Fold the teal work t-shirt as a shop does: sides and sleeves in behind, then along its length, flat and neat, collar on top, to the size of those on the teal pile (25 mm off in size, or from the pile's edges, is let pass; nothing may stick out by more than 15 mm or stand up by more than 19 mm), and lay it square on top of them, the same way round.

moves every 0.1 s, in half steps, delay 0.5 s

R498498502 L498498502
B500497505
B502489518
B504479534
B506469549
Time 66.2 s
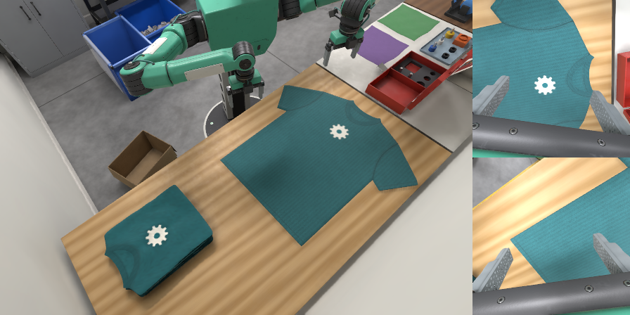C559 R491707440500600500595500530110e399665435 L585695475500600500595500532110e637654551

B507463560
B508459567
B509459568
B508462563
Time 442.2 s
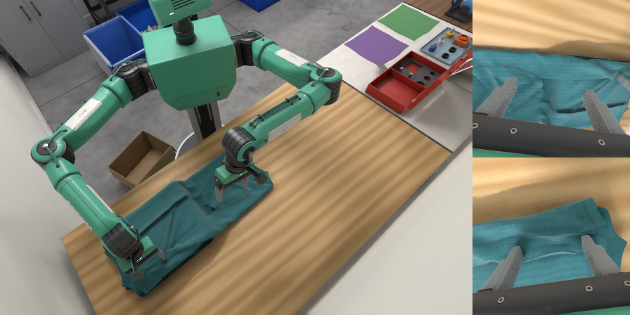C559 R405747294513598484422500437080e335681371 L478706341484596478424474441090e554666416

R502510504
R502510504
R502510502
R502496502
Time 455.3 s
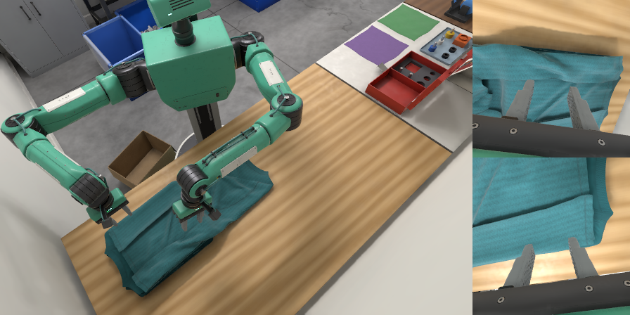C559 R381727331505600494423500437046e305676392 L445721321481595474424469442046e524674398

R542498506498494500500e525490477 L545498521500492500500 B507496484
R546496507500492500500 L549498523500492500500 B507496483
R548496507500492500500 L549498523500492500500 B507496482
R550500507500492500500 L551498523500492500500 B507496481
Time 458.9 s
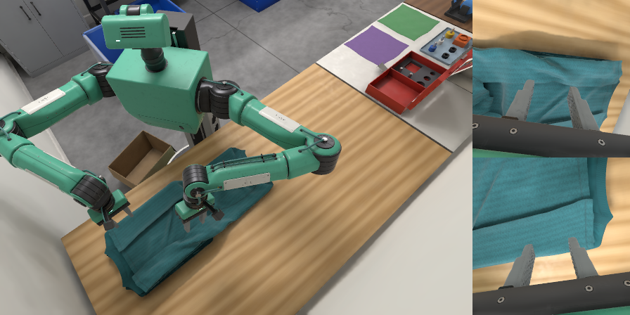C559 R382727329505600494423500436046e299667380 L446721320481595474425469441046e545678360

R522498503500496498500 L521498511500496498500 B504498491
R518498503 L519498511500496500500 B503498492
R516498505500498500500 L517498511 B503498494
R512498507500498500500 L513496511500498500500 B502499495
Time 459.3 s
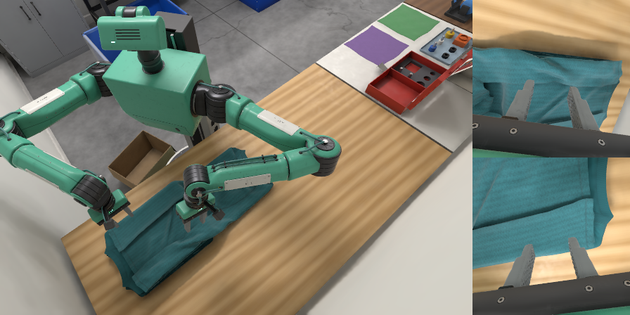C559 R382727329505600494423500436046e299667380 L446721320481595474425469441046e545680359

R508500502 L508498506 B501499496
R504500502500498500500 L506498504
B501500499
R500498504
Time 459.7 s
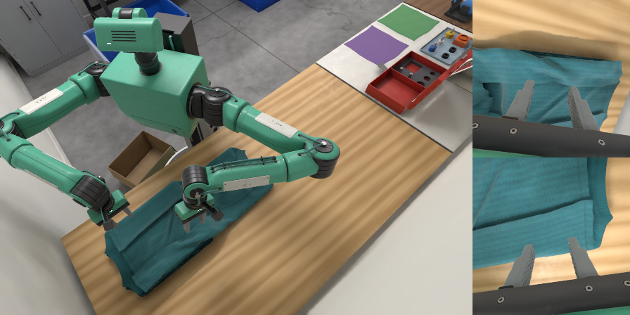C559 R382727329506600494423500436046e299667380 L446721320481595474425469441046e545681359

hold
hold
hold
L488498497502500498500
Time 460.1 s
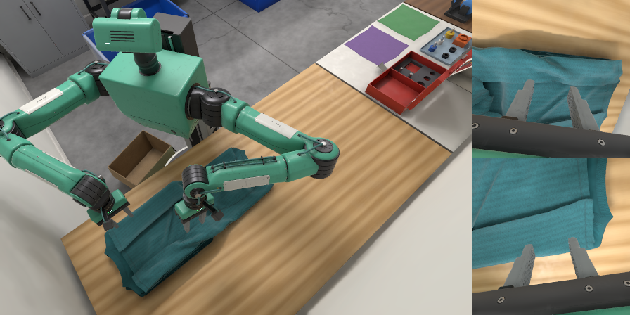C559 R382727329505600494423500436046e299667380 L446721320481595474425469442046e544682359

R494498502 L477500489
R490500499502500498500 L465502480504500494500
R488502499 L455504473508500492500
R486504499504500498500 L444508467508500492500
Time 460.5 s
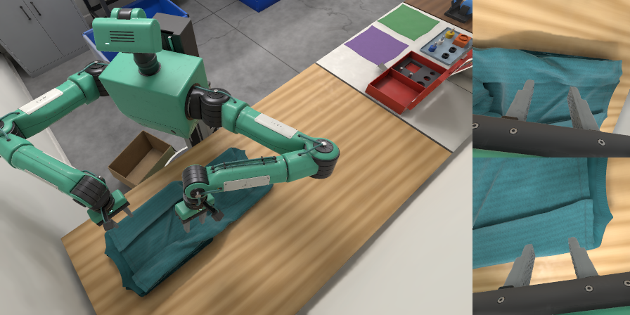C559 R382727329505600494423500436046e299667380 L446721320481595474425469442046e544682359

R484506497504502498500 L438510462508500492500
R484506495 L436512462511500491500
R484506495502500498500 L438514462511498491500e419488441
R482508495504500498500 L440516462511498491500e423486449
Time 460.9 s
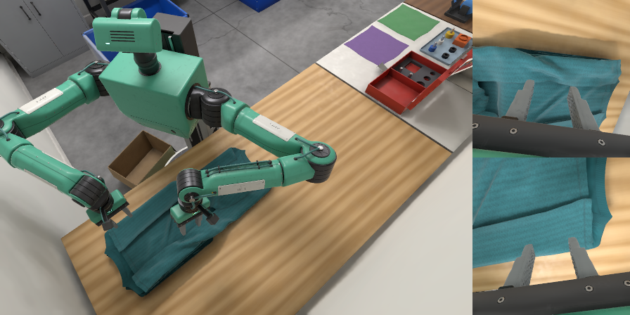C559 R381727329506600494423501436046e298667380 L442721317483596476424472441046e540680353

R480510495504500498500 L440518462510500493500
R480512493504502498500 L440518460508500492500
R480514491 L444520461509500490500
R480516491504500498500 L444522461511500489500
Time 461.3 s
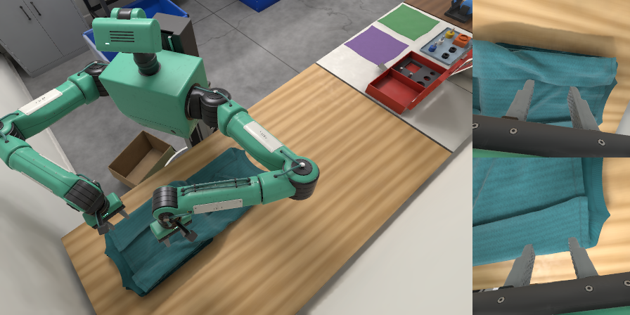C559 R378729328507600497423503436046e296669381 L429724309490598484423482439046e525678339

R480518491506500496500 L446524463513500489500
R479522491508500496500 L446530463513500489500
R477526489508500496500 L448534463511500489500
R479526489506500498500 L452532467509500490500
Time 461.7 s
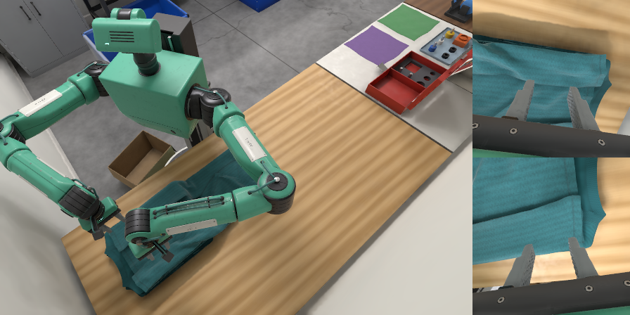C559 R374731326508600500423506437046e295671381 L417728300496600492422492437046e508676329

R480524491504500498500 L459528474508500492500e427510488
R486518493504500498500 L471522480506500494500
R490512495 L481514487504500496500
L490506495
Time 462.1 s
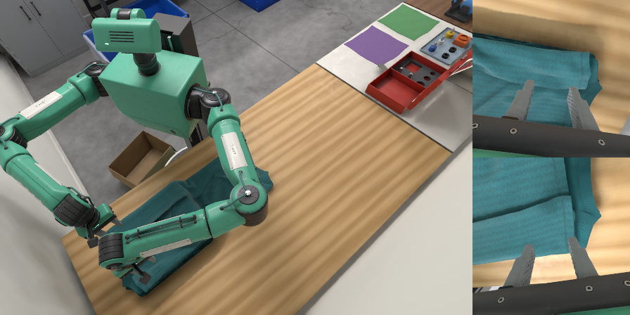C559 R370736323510599505423511437046e294675381 L405734291505600502422505437046e489678322

R500500502500500500500 L498500500
R500498502
hold
hold
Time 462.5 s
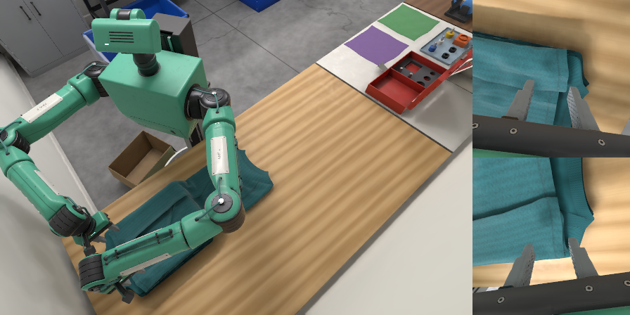C559 R366741320512599509423515438046e293679381 L396741284511599509423514438046e474680319

hold
hold
R498498504 L498498504
hold
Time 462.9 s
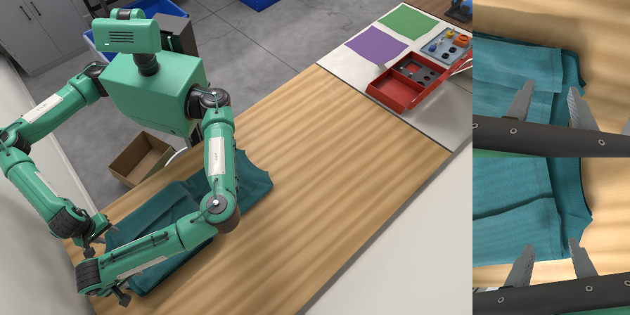C559 R365742320512599510423515438046e293680381 L395742283512599510423515438046e472681319

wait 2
R498502500502500498500 L500500500500500498500
R498504498 L502504498502500496500
R498508498502500496500 L502508498504498496500
R500512496504498494500 L502512496504498494500
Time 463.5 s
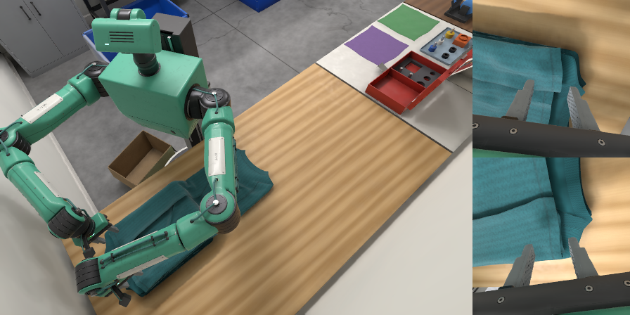C559 R365742320512599510423515438046e293680381 L395742283512599510423515438046e472681319

R500514496504498494500 L502514496504500492500
R500516496504500494500 L502516498504500492500
R500518500504500494500 L502518500504500494500
R502518502 L502518502
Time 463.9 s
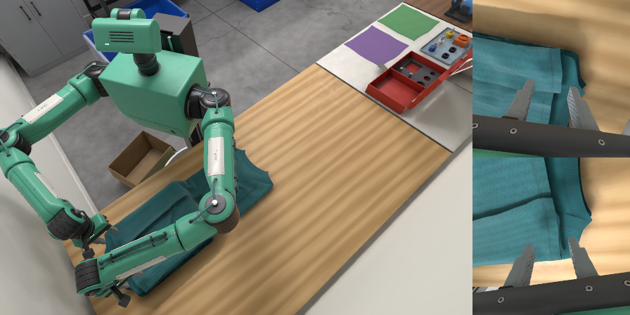C559 R365743320513599511423517438046e293681381 L395743283513599510423517438046e471682319

R502514502 L502516502
R500512504500500500500 L502514502
R500510504 L500512502
R500506502 L498508502
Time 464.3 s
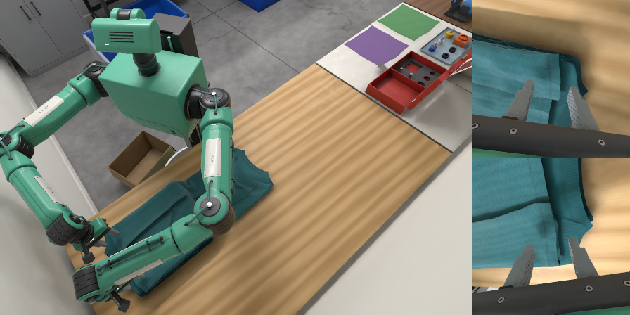C559 R365746318517598514424522438046e293684380 L396746282518597514425523438046e467683319

R500502502
hold
hold
L502498504
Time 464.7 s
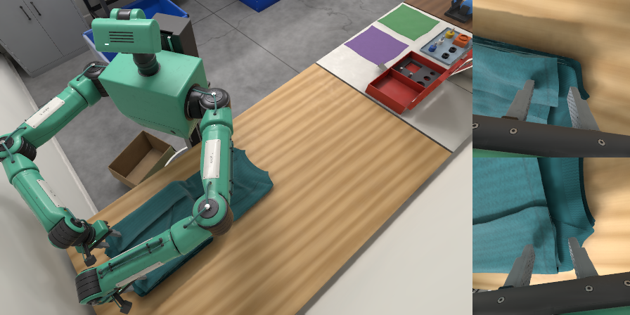C559 R365750318519597515425524439046e294687380 L396750282519597515425525439046e466686319

R500500502
L500500502
R500502502 L500502502
L500502504
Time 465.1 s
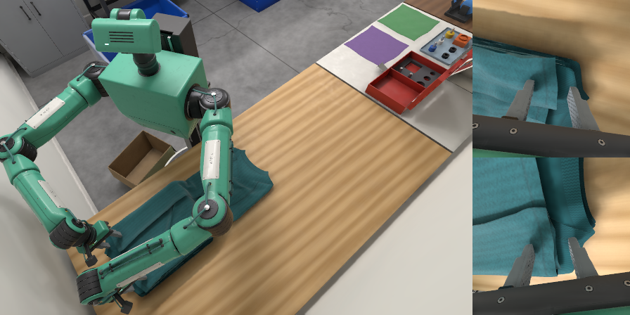C559 R365751318519597515425524439046e294687380 L396751282519597515425524439046e466686319

R502502502 L502502504
L502502502
L502502502
L500502502
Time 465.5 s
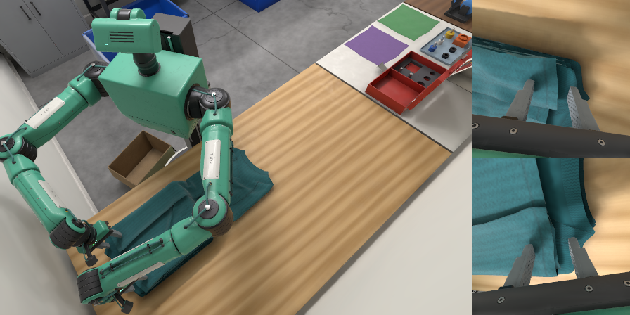C559 R365751318519597515425524439046e294688380 L396752282519597515425524439046e466686319

hold
hold
R500500502
hold
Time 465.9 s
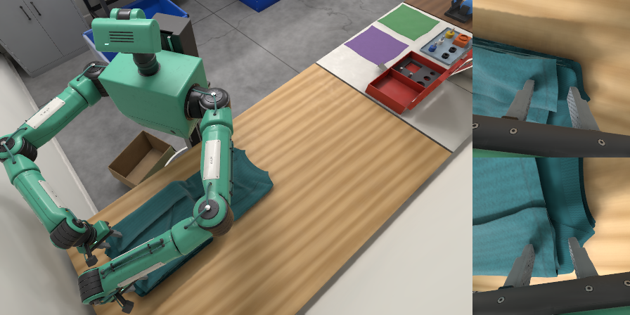C559 R365751318518597515425524439046e294688380 L396753282519597515425524439046e466687319

R500500504500500498494 L502500504500500500495
R502502504 L504500504
R504502506500500500490 L506502506500500500490
R508502506 L506500506
R508500508500500500495 L506500508500500500495
R508500508 L506500508
R506500506500500500494 L506500506500500498490
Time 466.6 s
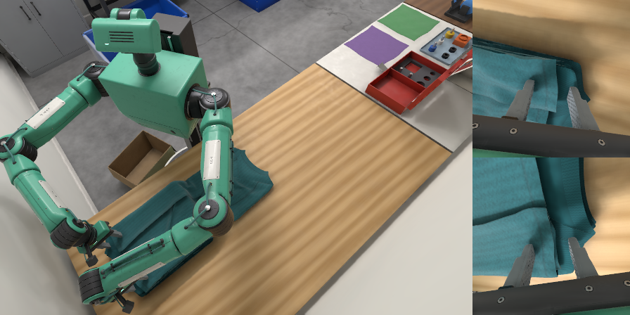C559 R365752318519597515425524439045e294688380 L396753282519597515425524439045e467687319

R506502506 L506502506500500498490
R506502506500500498490 L506500506500500500497
R506500506500500498490 L508500506
R504498506500500500496 L508498506502500500492
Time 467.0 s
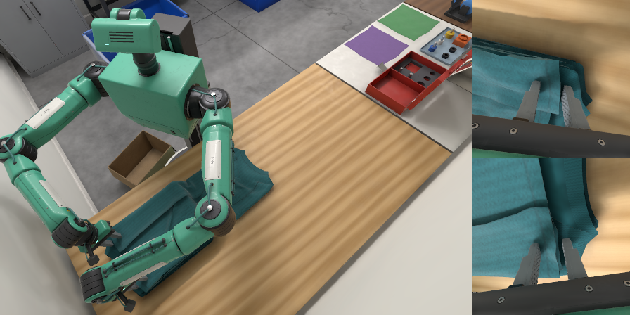C559 R366752319518597515425524439030e294688380 L397753283519597515425524439030e468687319

R506500506 L506500506
R506500506500500500494 L506502506500500500495
R508500506500500500494 L506500508500500500495
R508500506 L506502506
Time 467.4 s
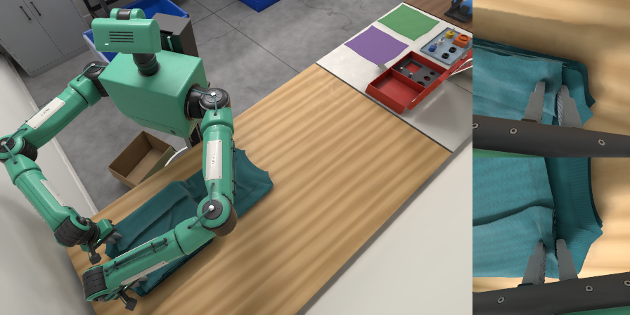C559 R367752320519597515425524439015e294688380 L398754284519597515425524439018e469687319

L504502506
R502502504 L502500504
R502502504500500500490
hold
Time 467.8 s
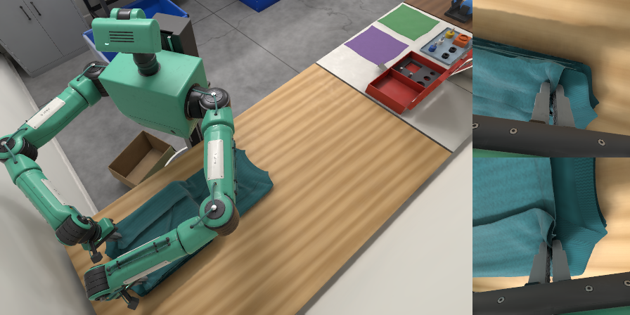C559 R368752321519597515425524439004e294688380 L399753285519597516425525439005e471687319

hold
hold
hold
hold
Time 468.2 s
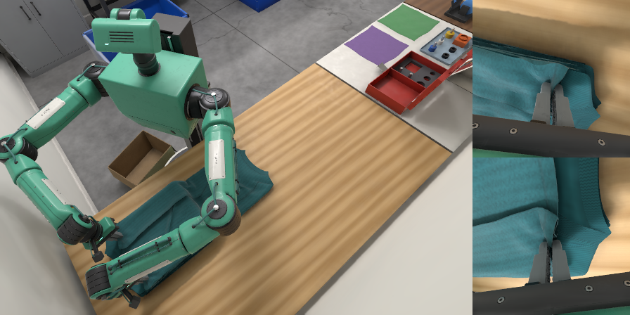C559 R369752322519597515425524439004e294688380 L400753285519597516425524439004e472687319

hold
R500498504 L500498504
R500494504 L502492504498500500500
R500488504 L502486504
R502480504 L502482504498500502500
R502476504498500502500 L502478506498500504500
R502476506 L504474506
R504476506498500504500 L504474506498500502500
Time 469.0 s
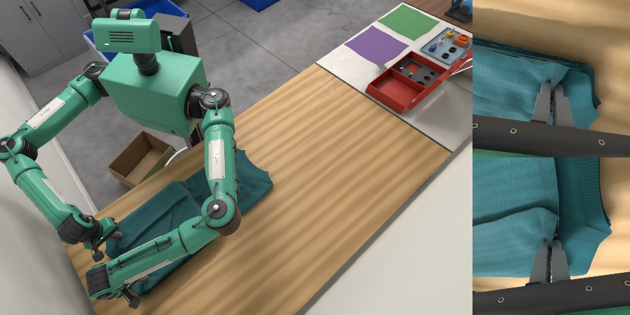C559 R369752322518597515425524439003e294688380 L400753285519597515425524439004e472687319

R504474506 L506474506498500504500
R506474508498500504500 L508474506498500504500
R507476510496500504500 L508474508498500502500
R509480511 L507478510498500502500
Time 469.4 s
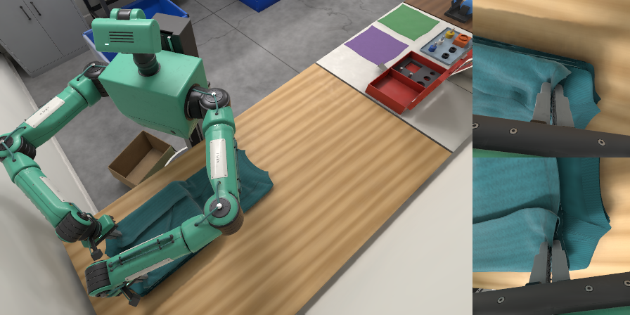C559 R369748322518597515425523438003e294686380 L401749286517598514425522438004e474686319

R508482508 L506482508498500502500
R506486506498500502500 L506486506498500502500
R504490506 L504490506
R502494506 L502494504
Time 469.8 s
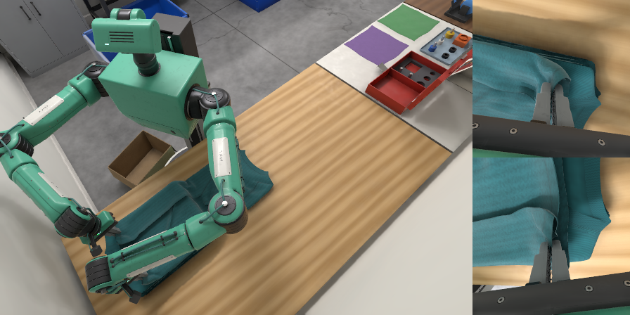C559 R370743324515598513424520438003e294682380 L402744286515598512424520438004e477684319

L500496502
hold
hold
hold
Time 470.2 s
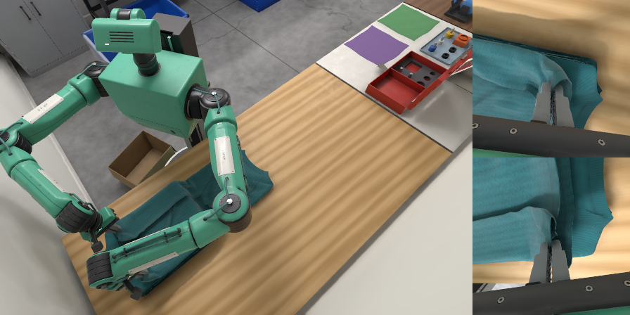C559 R372740325514598511424518438003e294680380 L403740288514598511424518438004e480682320

R498502500 L498500502e494496500
R494506498 L496504500498500502500
R492510496498502502500 L492510496
R490516493 L492516496498500502500
R490518493498500502500 L490518495498502502500
R490520493498500504500 L490520495498502504500
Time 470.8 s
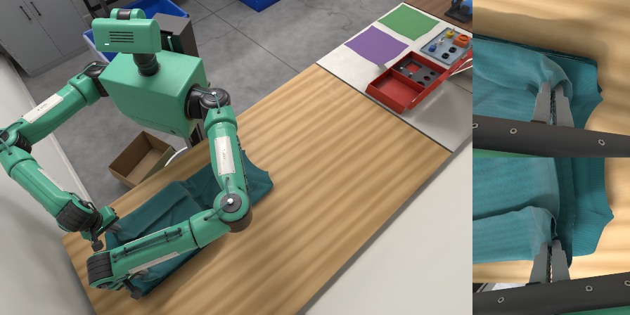C559 R372739325514598511424518438003e294679380 L404740288514598511424518438004e481682320

R490522493496500506500 L490522495498500504500
R492522496496500506500 L492524496496500506500
R494520498494500506500 L492520496494500508500
R494518498494500506500 L494518498494500508500
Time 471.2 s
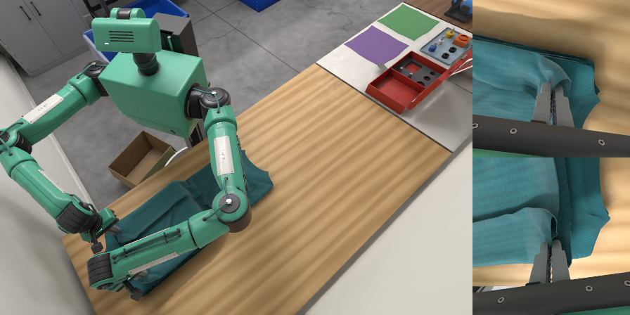C559 R371742324513599510423517438003e294680380 L402742287513599510424516437004e480682320

R496512498494500506500 L494514500496500506500
R498508500 L496510500496500504500
R498504502498500502500
hold
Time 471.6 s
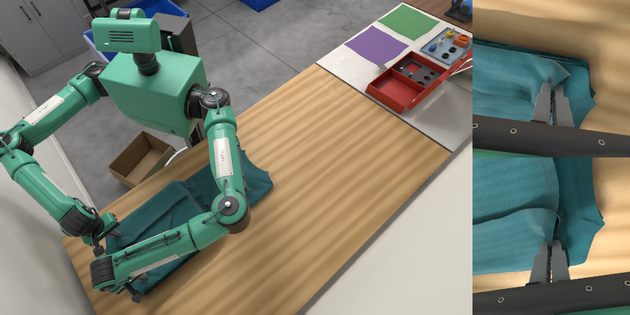C559 R369747322510599508423513438003e295682379 L400748285510599508423513438004e479685320

hold
hold
hold
R500500502500500500511 L500500502500500500510
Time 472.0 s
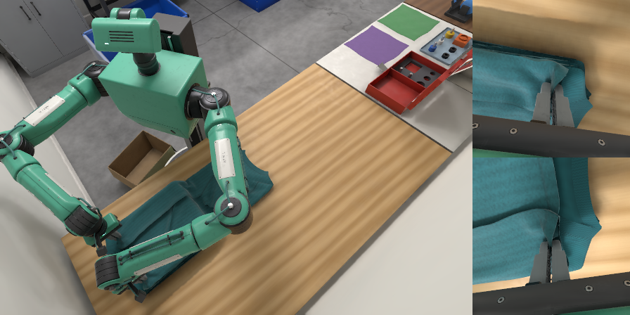C559 R368750321506600505422508438003e295682379 L399751284505600504422507438004e481687320

hold
hold
hold
hold
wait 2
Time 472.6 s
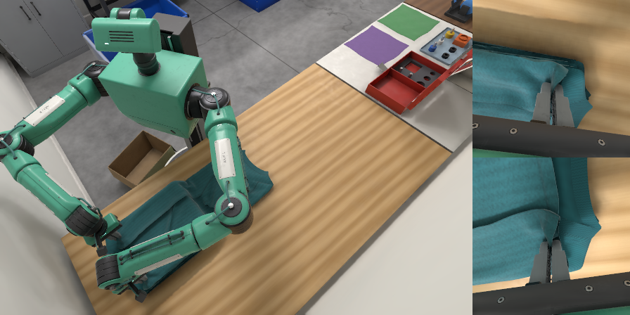C559 R368750321506600504422507438008e295682379 L399751284505600504422507438004e481687320

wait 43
R500498502500500500512 L500498504500500500512
hold
hold
hold
hold
hold
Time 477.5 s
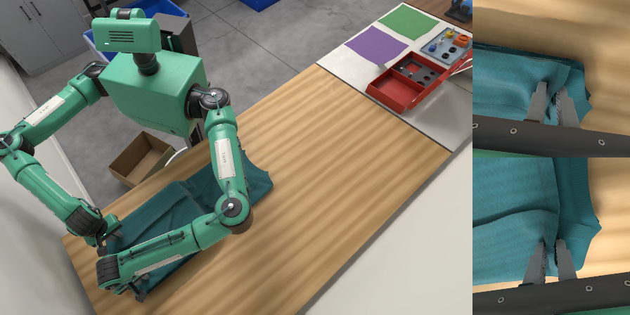C559 R368751321506600504422507437014e295682379 L399751284505600504422507438014e481687320

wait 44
R500496502500500500514 L500496502500500500514
hold
R500494504 L500494502
R498492504 L500490502
R500486504 L502486504
R504482506 L504482506
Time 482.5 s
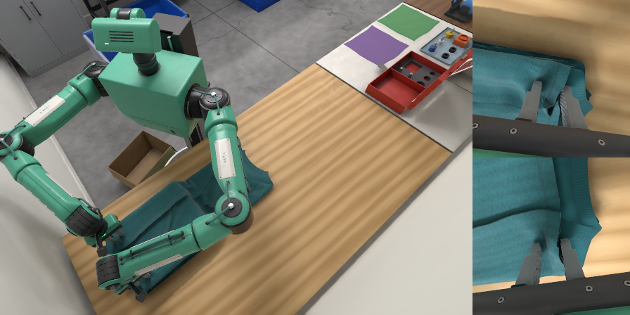C559 R368751321506600505422507438027e295682379 L399751284505600504422507438027e481687320

R508480506 L506480508
R508482508 L508482508
R506488506 L506488506e500492500
Le496492500
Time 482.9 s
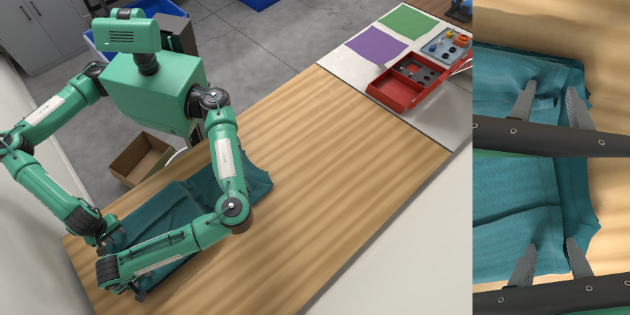C559 R368749321506600505422507438040e295682379 L399750284505600504422507438040e481687320

hold
hold
hold
hold
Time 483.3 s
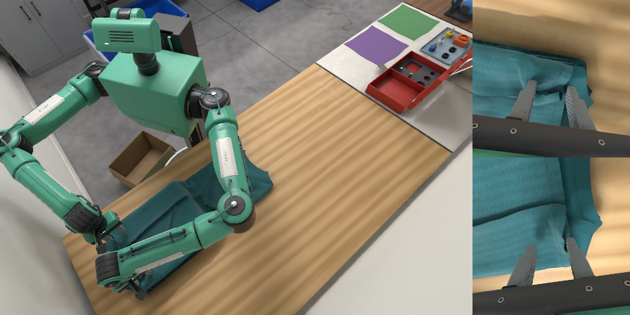C559 R370746322506600505422507437040e296680379 L401747285505600504422507438040e483686320

hold
L500494506498500500520
L500488508496500500500
L499482510492500498500
L499480512490500497500
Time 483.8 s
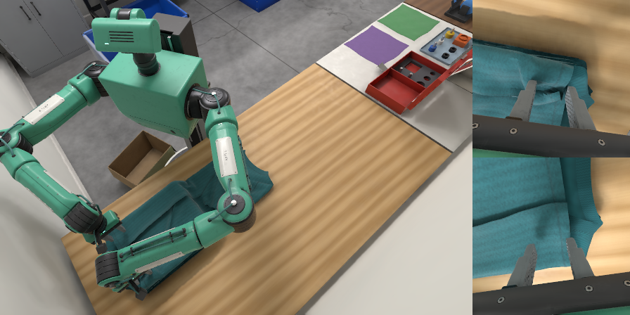C559 R370746322506600505422507437040e296680379 L401747285505600504422507438040e483684320

L501476514488500497500
L501472516488500497500
L499472516490500497500
L499476514490500497500
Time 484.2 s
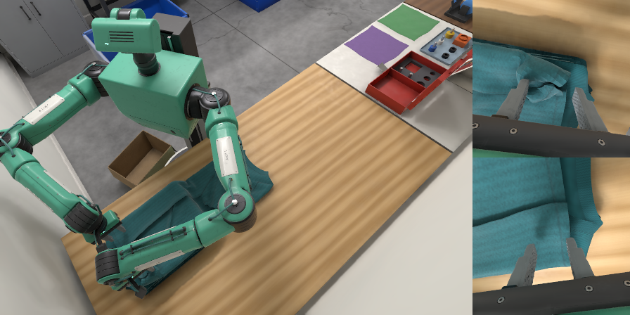C559 R370746322506600505422507437040e296680379 L401745286505600502422506437060e484684320

L499480510492500498500
L500486508494500498500
hold
hold
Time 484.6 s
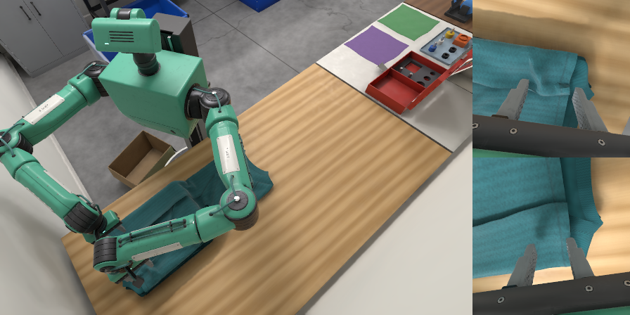C559 R370746322506600505422507437040e296680379 L401740289507600494422502437060e485681321

hold
hold
hold
L500500500500500502474
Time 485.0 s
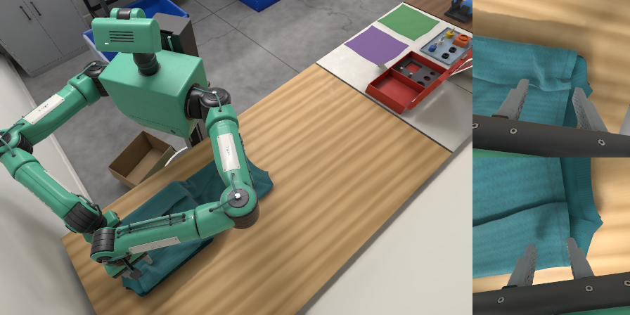C559 R370746322506600505422507437040e296680379 L401737290509599489422500437060e486678321

L502504498502500502500
L504508494504500502500
L502512492504500502500
L503516490504500504500
L502518492506500504500
L502518494506500504500
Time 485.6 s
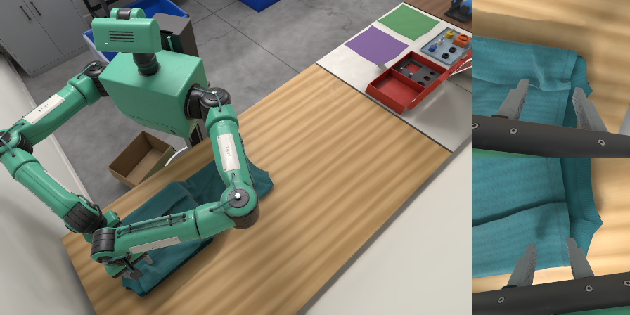C559 R370746322506600505422507437040e296680379 L401737290508599489422499437060e486678321

L500520496506500504500
L496522498506500504500
L494524502506500506500
L494524502506500506500e494516498
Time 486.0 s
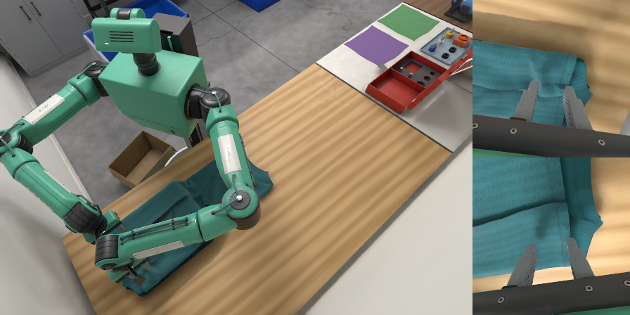C559 R370746322506600505422507437040e296680379 L402741288506600492422500437034e487680321

L496524502506500504500e492514498
L494520504506500504500e492516498
L494516506506500504500e498516500
L491508512e496508500
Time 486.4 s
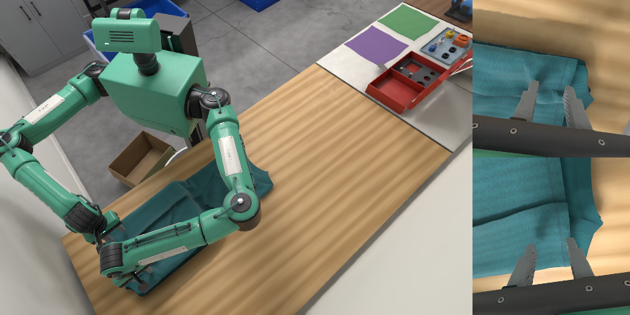C559 R370746322506600505422507437040e296680379 L402746287503600497422500437034e487684321

L489506517e490506497
L483502521e486502497
L481500525
L480500527
